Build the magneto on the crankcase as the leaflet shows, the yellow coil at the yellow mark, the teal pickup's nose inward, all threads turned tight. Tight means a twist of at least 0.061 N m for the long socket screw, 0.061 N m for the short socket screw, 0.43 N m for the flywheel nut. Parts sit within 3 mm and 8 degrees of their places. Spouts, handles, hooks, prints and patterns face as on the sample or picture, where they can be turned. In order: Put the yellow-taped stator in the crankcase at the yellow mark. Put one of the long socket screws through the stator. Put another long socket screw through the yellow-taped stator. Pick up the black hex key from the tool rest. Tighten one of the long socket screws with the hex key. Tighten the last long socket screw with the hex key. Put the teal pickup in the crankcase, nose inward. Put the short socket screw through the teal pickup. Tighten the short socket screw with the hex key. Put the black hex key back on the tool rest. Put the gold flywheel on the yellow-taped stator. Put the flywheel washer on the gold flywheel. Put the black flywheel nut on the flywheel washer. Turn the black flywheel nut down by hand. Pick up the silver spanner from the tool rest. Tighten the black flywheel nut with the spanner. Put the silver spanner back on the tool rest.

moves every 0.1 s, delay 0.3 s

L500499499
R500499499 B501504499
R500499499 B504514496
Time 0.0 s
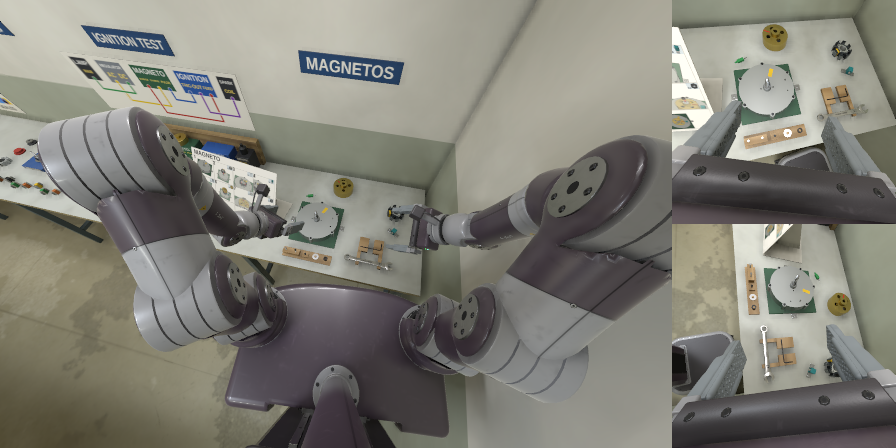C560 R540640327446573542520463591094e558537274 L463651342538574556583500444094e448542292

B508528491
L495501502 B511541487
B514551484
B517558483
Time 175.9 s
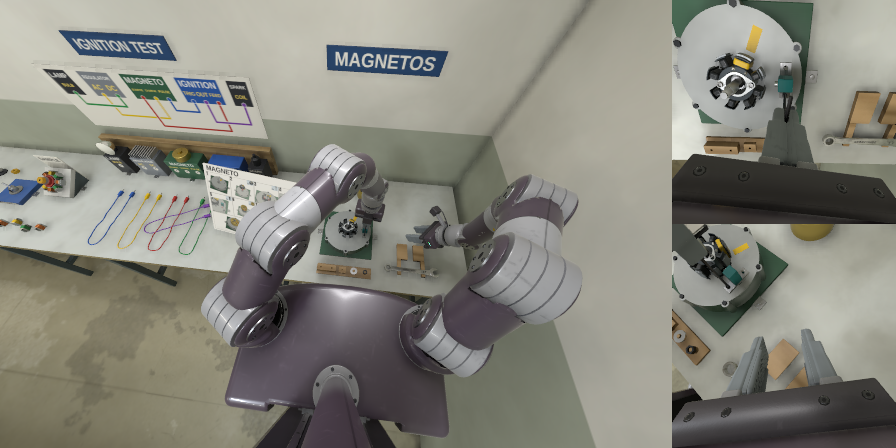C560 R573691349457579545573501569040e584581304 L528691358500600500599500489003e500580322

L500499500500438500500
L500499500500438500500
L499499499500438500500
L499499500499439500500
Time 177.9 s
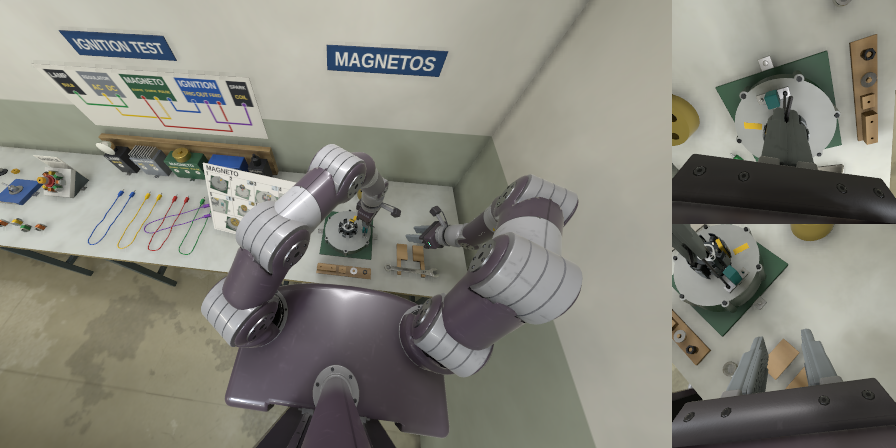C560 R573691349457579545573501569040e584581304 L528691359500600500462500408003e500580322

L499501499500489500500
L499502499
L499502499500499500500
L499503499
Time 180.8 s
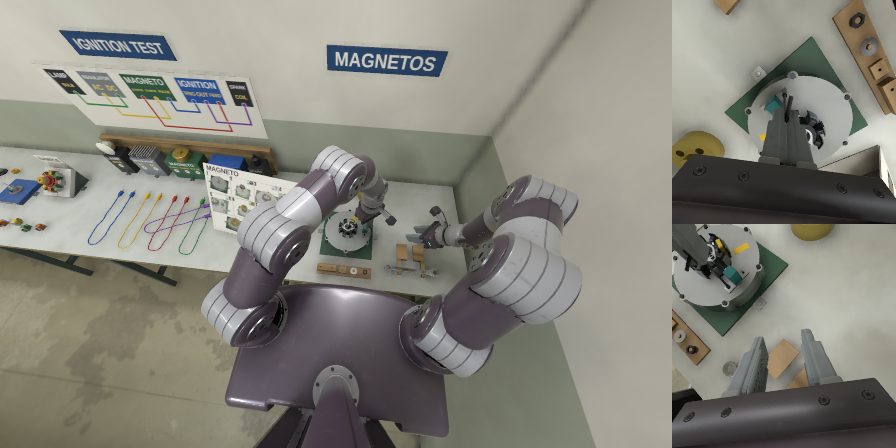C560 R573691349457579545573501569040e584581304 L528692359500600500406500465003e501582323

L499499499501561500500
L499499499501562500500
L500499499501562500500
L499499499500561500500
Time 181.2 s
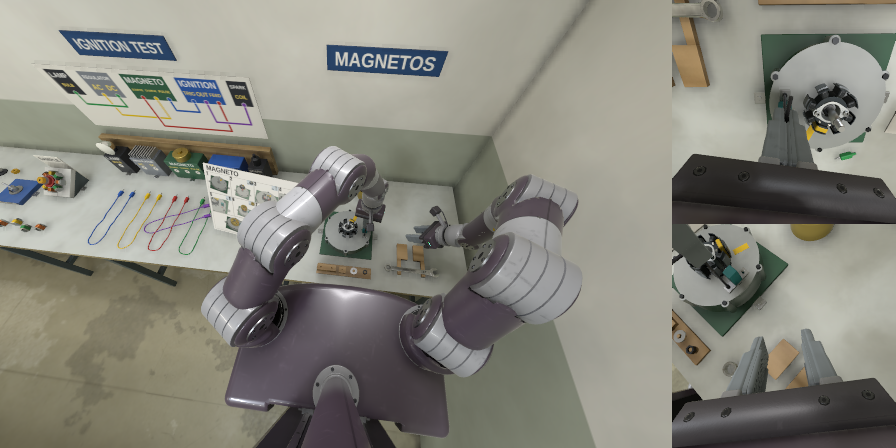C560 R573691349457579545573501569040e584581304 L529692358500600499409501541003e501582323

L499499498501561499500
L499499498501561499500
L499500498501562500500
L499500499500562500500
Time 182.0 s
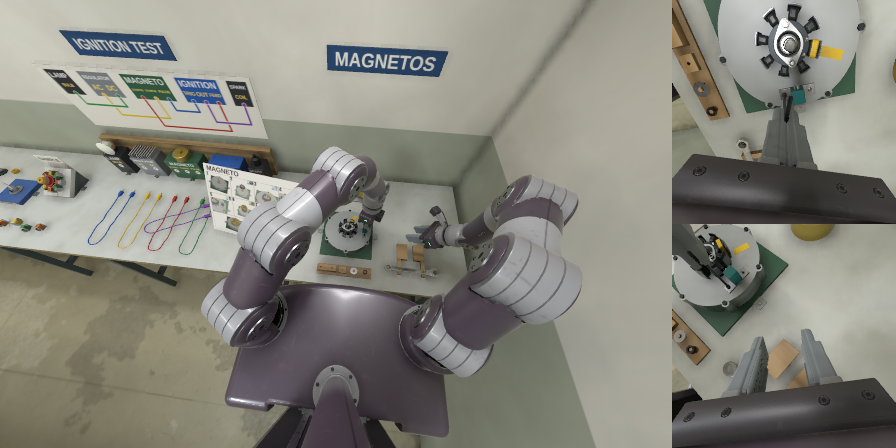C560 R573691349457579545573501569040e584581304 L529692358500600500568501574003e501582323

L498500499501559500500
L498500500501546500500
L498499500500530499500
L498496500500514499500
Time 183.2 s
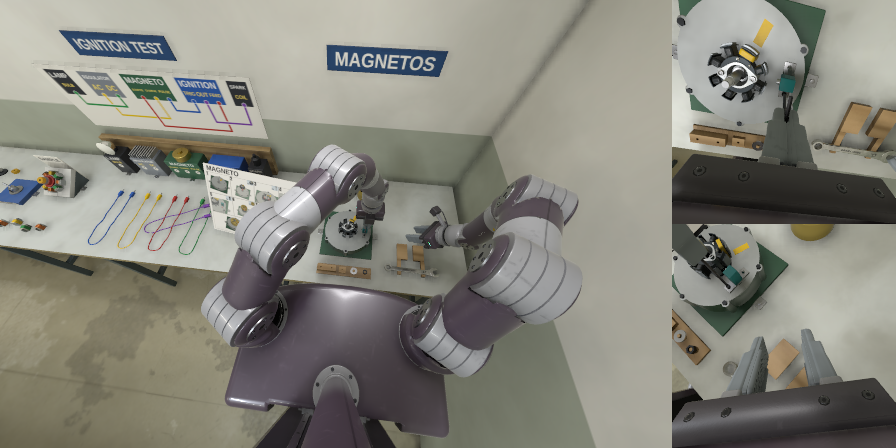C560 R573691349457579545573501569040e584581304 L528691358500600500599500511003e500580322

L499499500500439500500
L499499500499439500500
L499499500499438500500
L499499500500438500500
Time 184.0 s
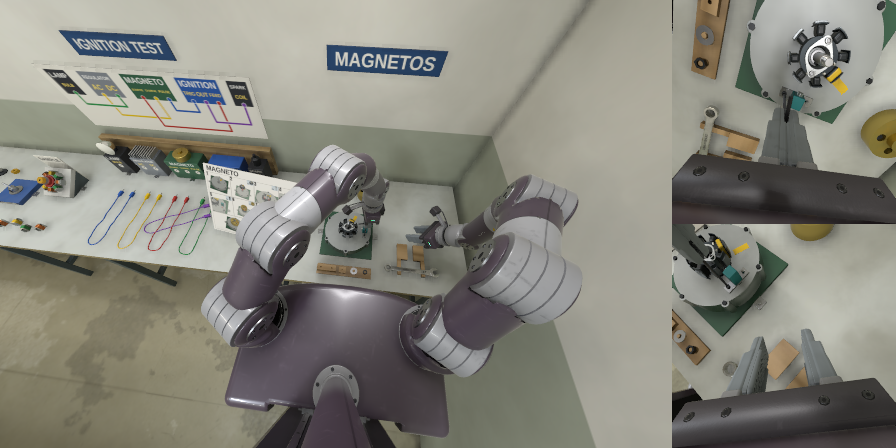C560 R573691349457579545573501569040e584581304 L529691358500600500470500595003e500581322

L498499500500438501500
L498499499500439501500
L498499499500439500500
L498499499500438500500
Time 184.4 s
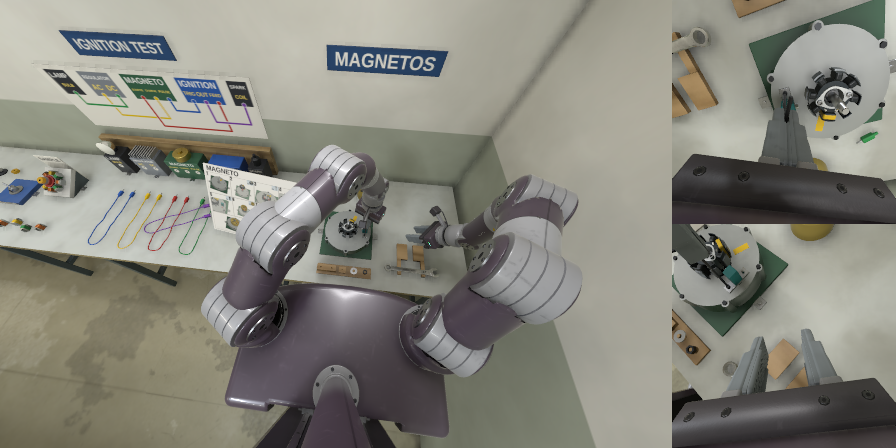C560 R573691349457579545573501569040e584581304 L528691359500600500407500537003e500581322

L498499499500438500500
L498499499500438500500
L498499499500438500500
L498499498500438500500
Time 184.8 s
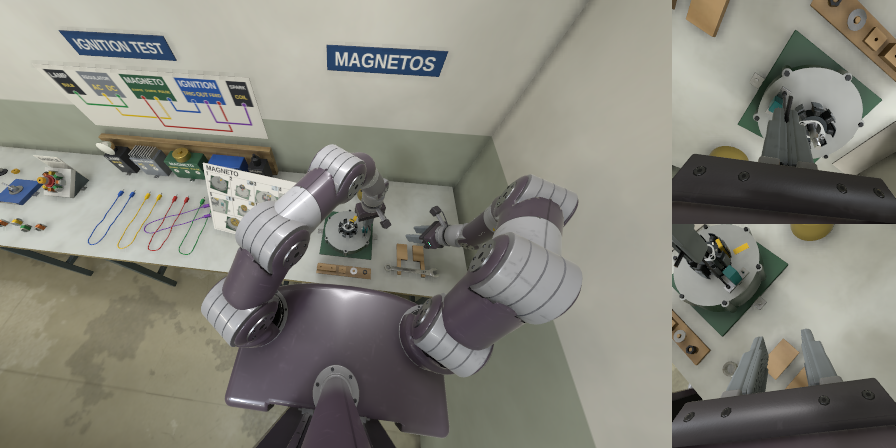C560 R573691349457579545573501569040e584581304 L528691359500600500413500451003e500581322

L499499498500442500500
L499500498500457500500
L499501499500475500500
L499501499500489500500
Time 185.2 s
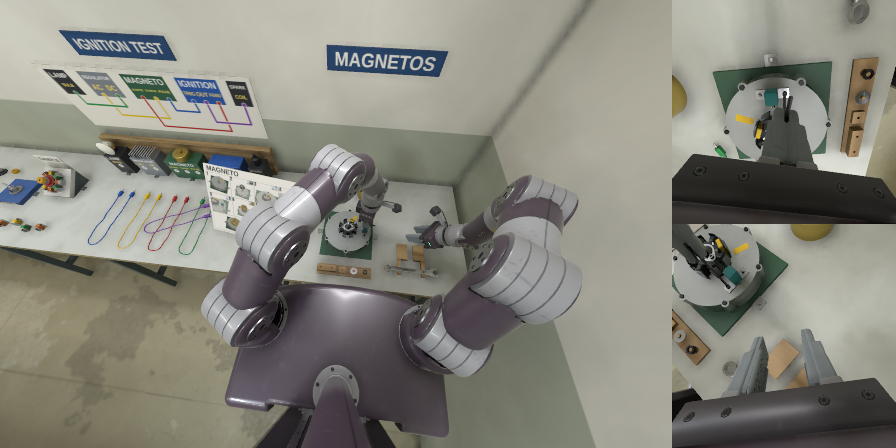C560 R573691349457579545573501569040e584581304 L528691358500600500483500401003e500580322

L499501499
L499502499
L499503499500500500500
hold
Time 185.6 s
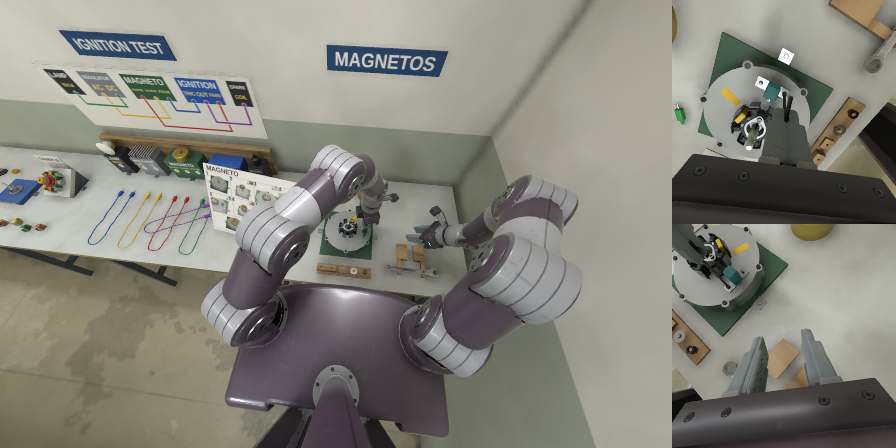C560 R573691349457579545573501569040e584581304 L528691358500600500516500401003e500581322

hold
hold
L499499499500514500500
L499500500500529500500
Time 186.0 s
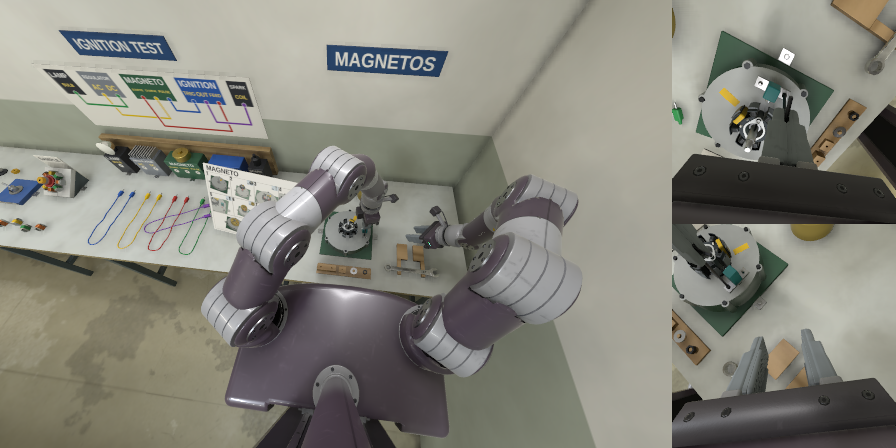C560 R573691349457579545573501569040e584581304 L528692358500600500516500401003e500582323

L499500500500543500500
L499500500501552499500
L499500500501557499500
L499500500500558500500
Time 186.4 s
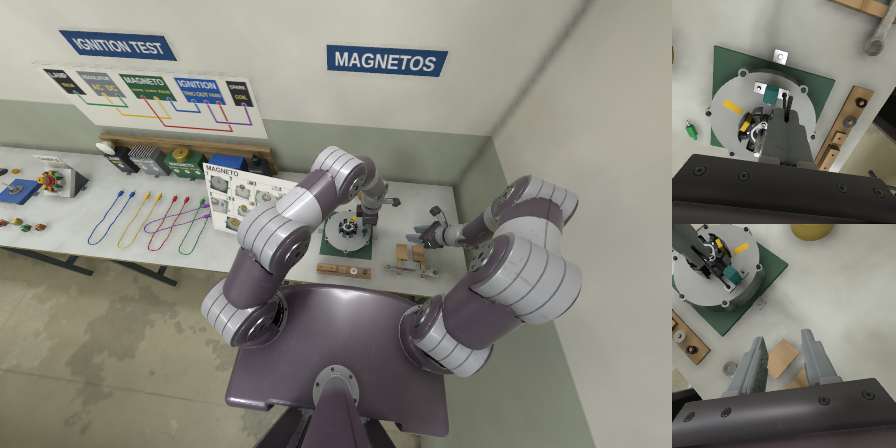C560 R573691349457579545573501569040e584581304 L528692358499600500480500402003e500582323

L500500500500558500500
L500500500501558500500
L500500499501558499500
L500500499500558499500
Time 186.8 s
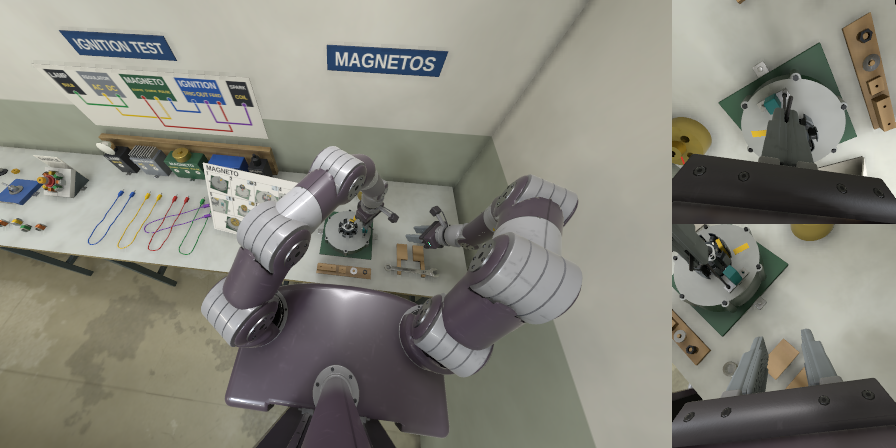C560 R573691349457579545573501569040e584581304 L528692359500600500414500449003e500582323

L500500499500558500500
L500500499501558500500
L499500499501558499500
L499500499500558499500
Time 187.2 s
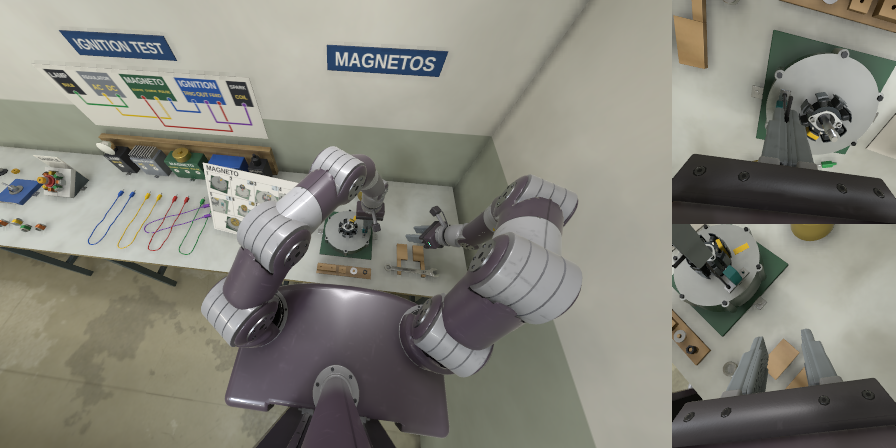C560 R573691349457579545573501569040e584581304 L529692358500600500404500529003e501582323

L499500499500558500500
L499500499501558500500
L499500498501558499500
L499500498501558499500
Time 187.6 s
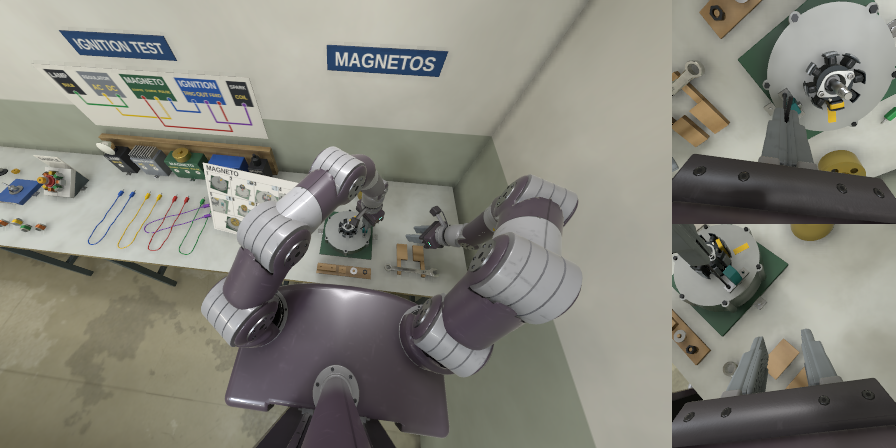C560 R573691349457579545573501569040e584581304 L529692358500600499458501591003e501582323

L499500498501558500500
L499500499500556500500
L499500499500544500500
L499500499500528499500
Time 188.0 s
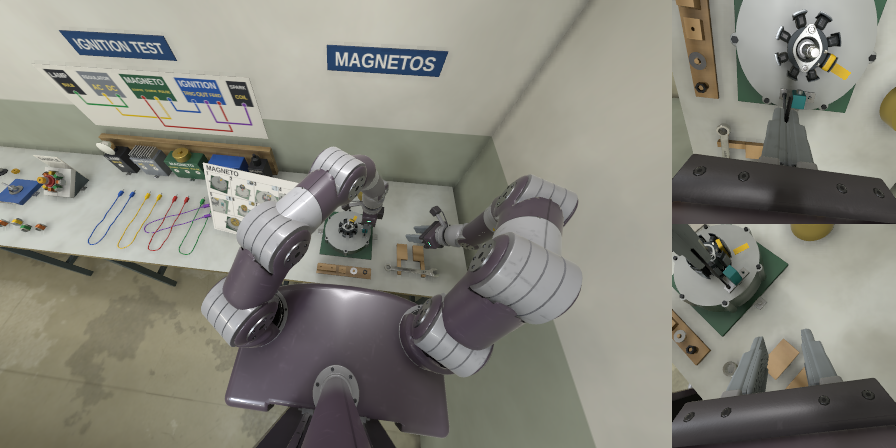C560 R573691349457579545573501569040e584581304 L529692358500600500539500592003e501582322

L498500499500514499500
hold
L499500499
hold
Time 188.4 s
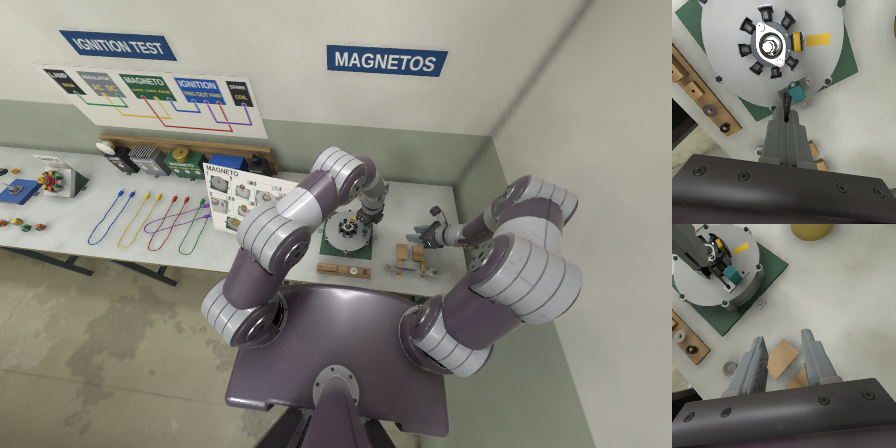C560 R573691349457579545573501569040e584581304 L528692358500600500575500567003e501582322

R498498499500499499500 L499500499500500500500
R498496499501495497500 L499500499500494500500
R498494499502489494500 L499499499500489500500
R496491499503480489500 L499498499500491500500
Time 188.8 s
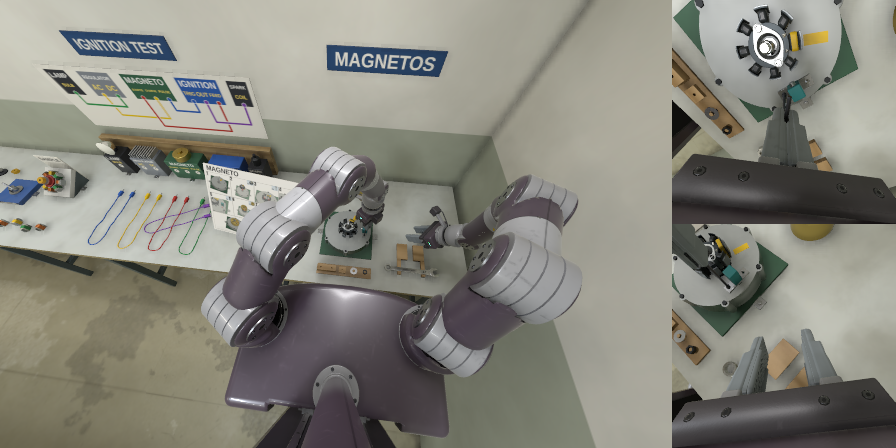C560 R572691349457579544572500569040e584581304 L528692358500600500575500566003e500582322

R495488500504472485500 L499495500500495500500
R493486500505467483500 L497488502500493498500
R491486500505465482500 L493480505500486496500
R489487501505464482500 L485473513499473492500
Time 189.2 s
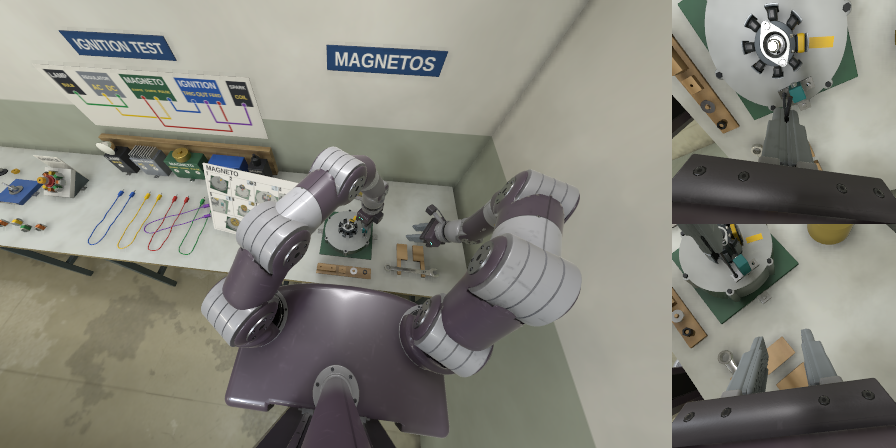C560 R571688349459583537551488585040e581576305 L528692358500600500567500574003e500581322

R488489501504464482500 L479469522499462488500
R487490501504464482500 L473471529499454486500
R487491502505464483500 L470475533499452487500
R487492502505464483500 L470479535499452487500
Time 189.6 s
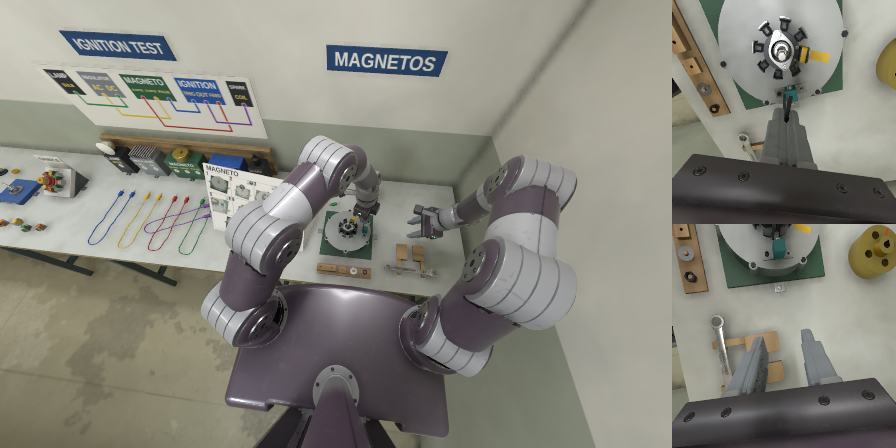C560 R567683350466591523498475597040e573569307 L523682363511599501536495593003e492573323

R487493502505464484484 L472482534499455487500
R487493502505463484500 L478488526500465490500
R487493503504463484500 L484492517500476493500
R487493503504463485500 L492496508500488497500
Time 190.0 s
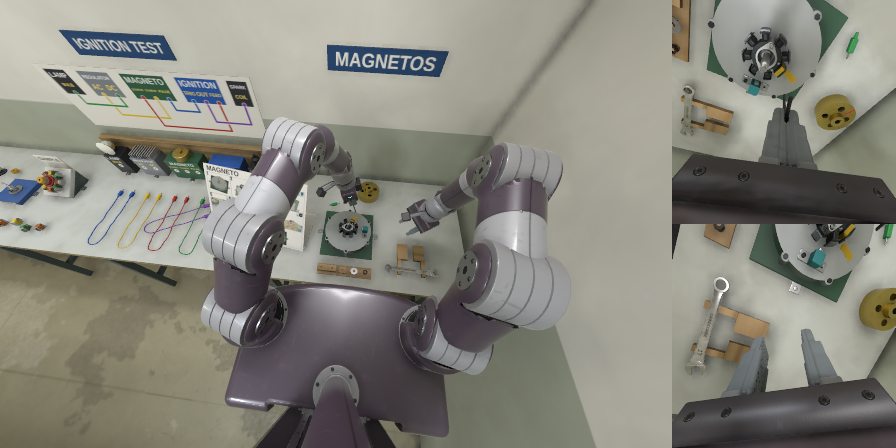C560 R563680351480597515444476579029e564565307 L512673377526596513468496595003e480567325

R485494503505464485500
R481493505509465486500
R476492508513466488500
R469491512519469490500
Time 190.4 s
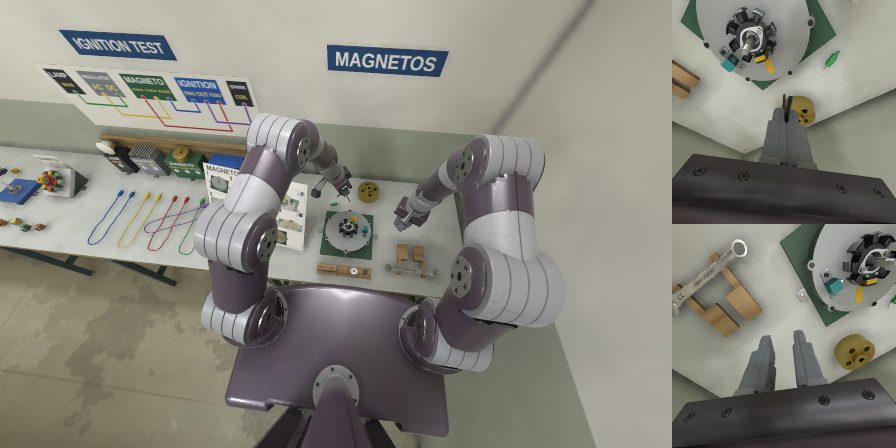C560 R557677353495599515408490537024e556561308 L507671382528594519448499585003e476566326

R460491515525472493500
R454492518528474496500
R451493520529475497500
R452496522530475497500
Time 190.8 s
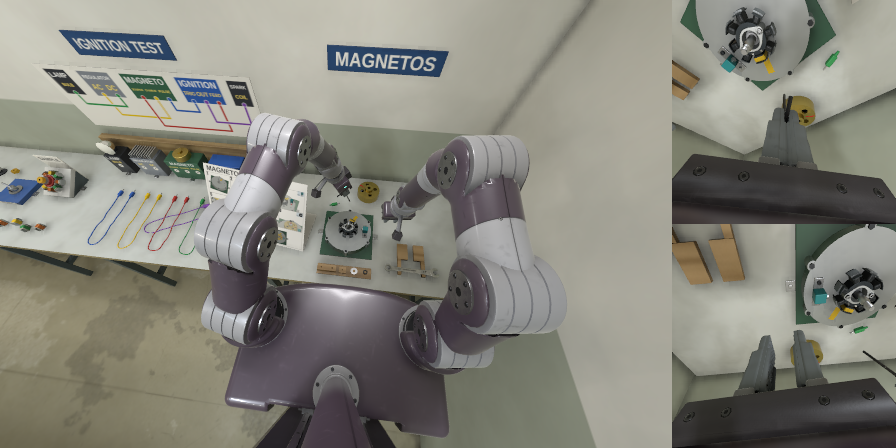C560 R547675357499594535400500495024e550559305 L508671382528594519448498585003e477566326

R455498524531476498500
R461502526531478499500
R467504526529482499500
R477504520522488500500
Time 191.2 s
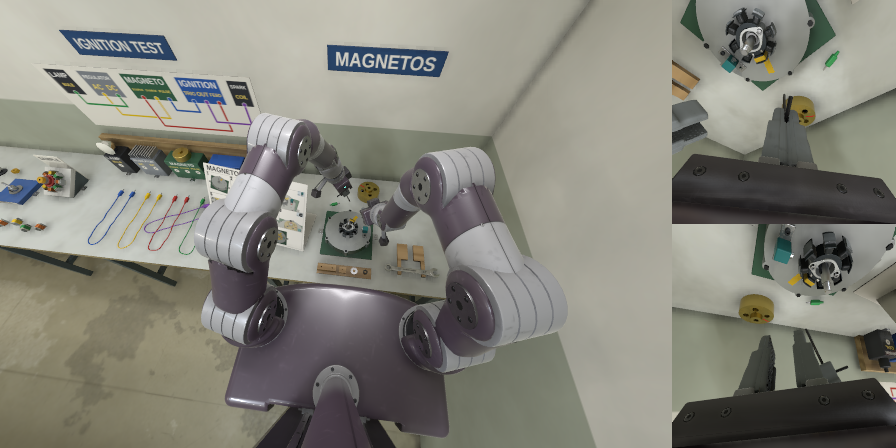C560 R524672368482569570410518460024e540567305 L508671382528594519448498585003e477567326

R488503513515493501500
R496501506508497501500
hold
hold
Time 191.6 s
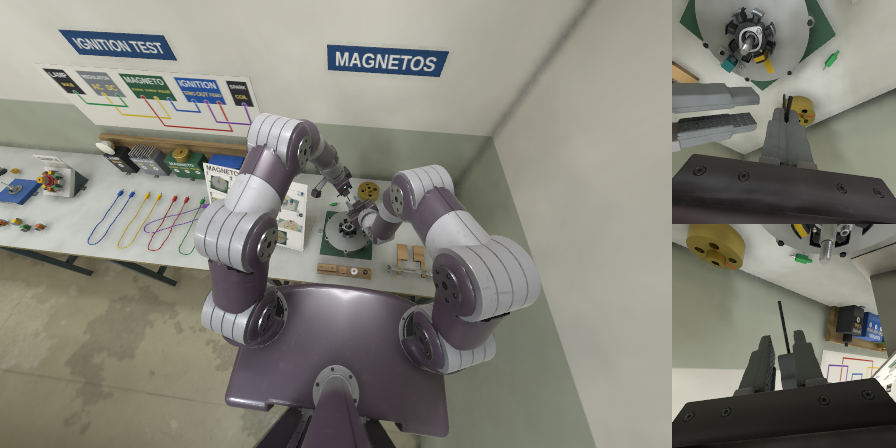C560 R514674376468546583419532451024e537579310 L508671382528594519448498585003e477566325

hold
R501500500
hold
hold
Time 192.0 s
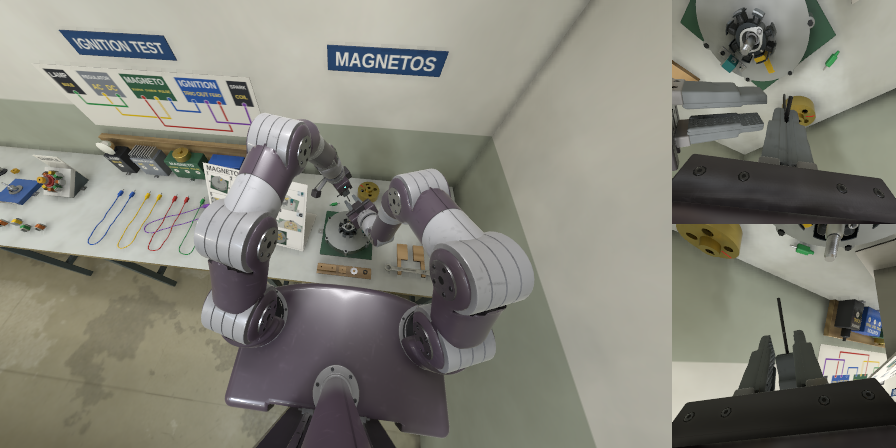C560 R513674377466542584420534451024e537583311 L508671382528594519448498585003e477566326

L501499499
hold
hold
hold
R499502503501500500500
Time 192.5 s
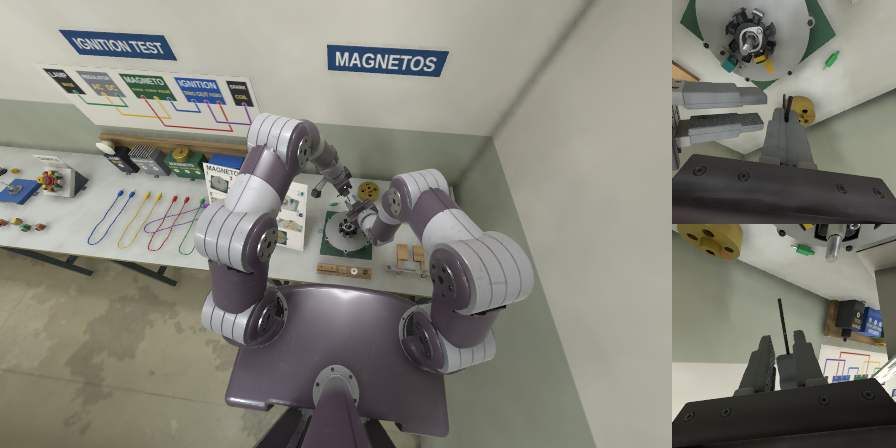C560 R514674377466542584420534451024e537583311 L508671382528594519448498585003e477567326

R497506508
R496509512501501501500
R495509513
R496507511
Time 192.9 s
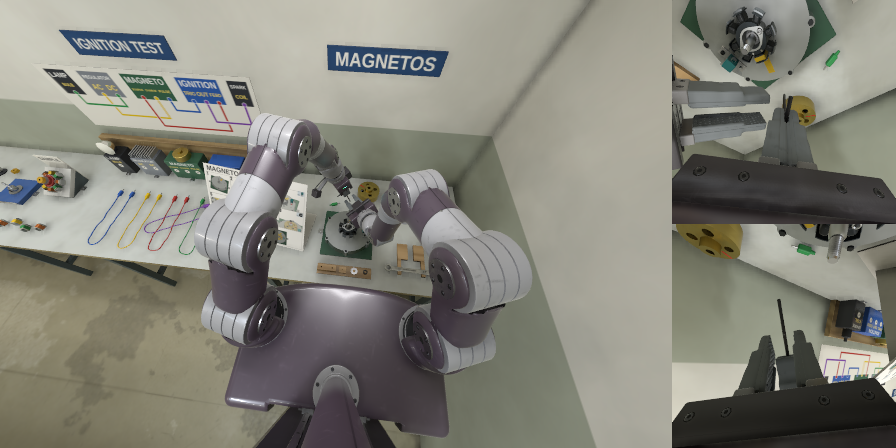C560 R513676379466541585419534452024e537585313 L508671382528594519448498585003e477567326

R497504507
hold
R499499500
hold
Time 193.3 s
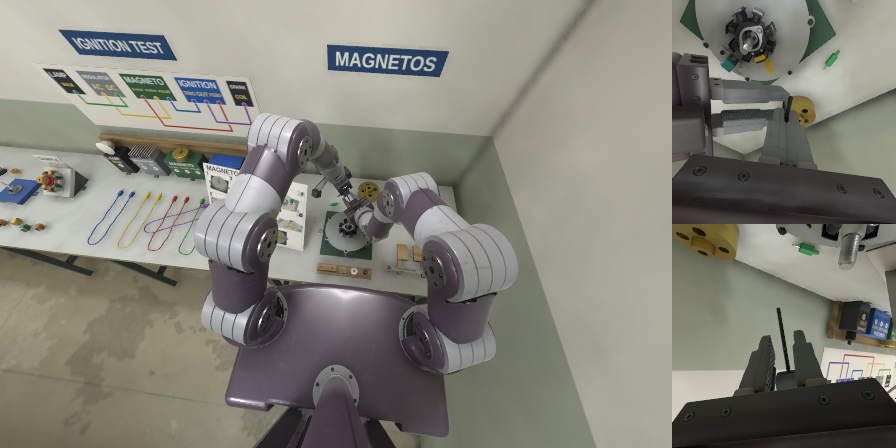C560 R512679383467540585419534452024e536589314 L508671382528594519448498585003e477567325

R500499499500500500476
hold
hold
hold
hold
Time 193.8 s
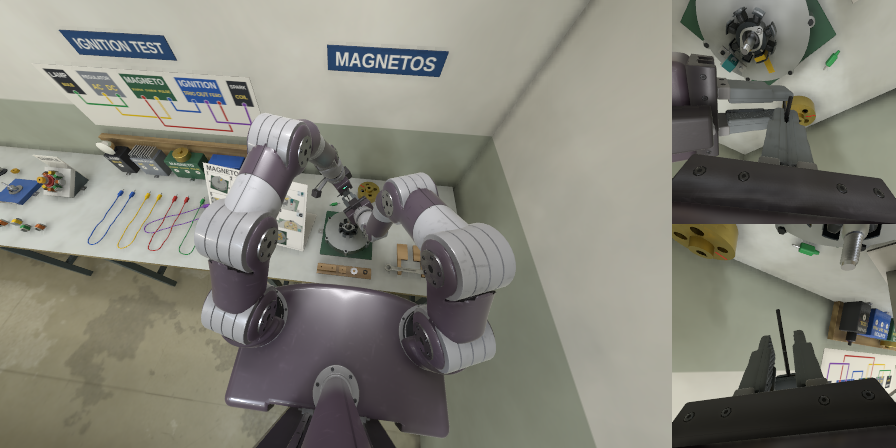C560 R511679384467541585419534452006e536590315 L508671382528594519448498585003e477567326

hold
hold
hold
R501499499
hold
hold
hold
L499499499500500500517
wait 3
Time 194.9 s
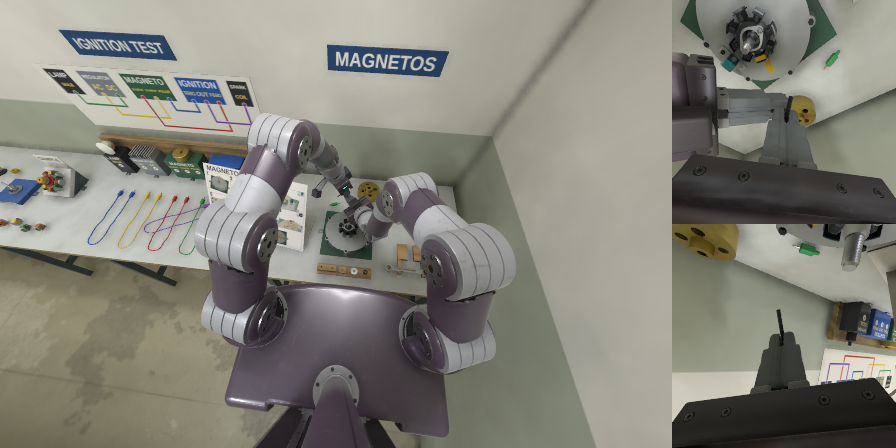C560 R511679384467541585419534452004e536590315 L508671382528594519448498585011e477567326

L499495498
L497487496
L495481495
L494480495
L495484495
